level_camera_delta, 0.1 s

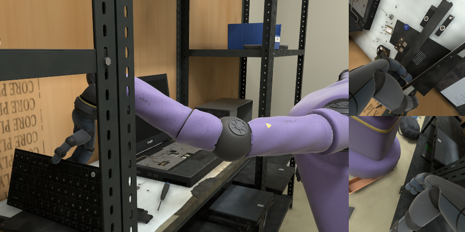R 603 551 1419, 27 93 26, -68 38 -62, 83, tips 17 -11 104, 26 92 107, 7 92 107. L -236 235 657, -63 59 -51, -7 -70 -71, 31, tips 17 -17 105, 26 -64 107, 7 -64 107. Camera 1100, 0 20 98, 100 0 0

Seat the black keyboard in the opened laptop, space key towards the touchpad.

R500500500500499500500t500500500 L502505506506509496501t500500500i500501500m500500500
